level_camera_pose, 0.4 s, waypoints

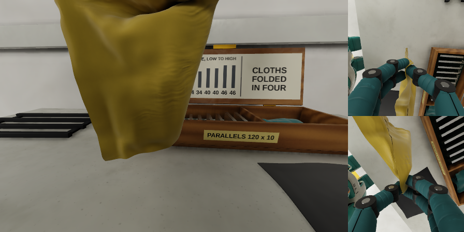R 74 -112 193, 0 100 0, 51 0 86, 0, tips 0 -9 146, 12 1 147, -12 1 147. L -143 -116 212, 0 100 1, 8 -1 100, 0, tips 0 8 146, 12 -3 147, -12 -6 148. Base. Head 5 16. Camera 176, 0 28 96, 100 0 0
R519472298500600500551500586000t500500500i500500500m500500500 L464471303500600501508499600000t500500500i500500500m500500500 B500500500 E500500

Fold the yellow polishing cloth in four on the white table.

R519472298500600500575500566001t500509495i500492496m500492496 Lt500489495i500509496m500509496
